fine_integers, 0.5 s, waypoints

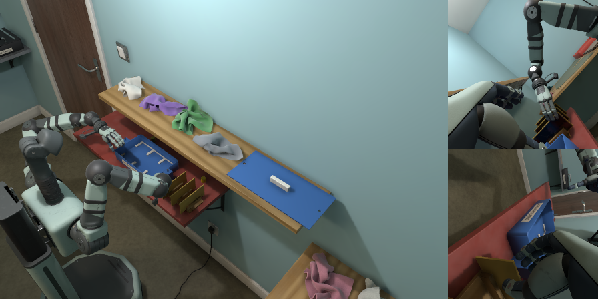R 443 -176 882, 44 1 -90, -3 100 -1, 30, tips 13 18 104, 18 61 105, 3 60 106, -10 61 102. L 394 92 981, 3 -70 -71, -2 71 -70, 81, tips 13 10 103, 18 -89 104, 3 -89 105, -11 -90 102. Base. Camera -137 -1096 2116, 53 50 -69, 69 -72 1
44334,-17611,88200,-460,26884,-3,3001,1251,1793,10412,1759,6076,10533,346,6032,10551,-1040,6135,10227,39404,9186,98101,-522,28906,-11824,8060,1260,1029,10332,1774,-8899,10427,334,-8948,10526,-1055,-9013,10209,0,0,0

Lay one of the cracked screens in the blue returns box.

45315,-17593,86143,-317,26873,63,3001,1267,1787,10409,1757,6094,10447,345,6025,10555,-1043,6124,10228,39391,9206,98079,-520,28907,-11828,8060,1259,1026,10332,1776,-8897,10428,334,-8946,10526,-1057,-9014,10208,20,64,2
